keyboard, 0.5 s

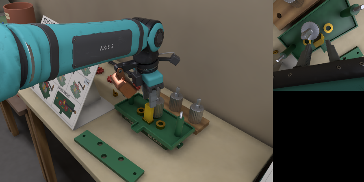R 60 457 609, 13 99 6, 41 0 -91, 37. Base. Camera 591, 2 57 82, 100 -4 0

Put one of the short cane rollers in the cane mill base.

> d36 r52 w31 e23 j3 z3
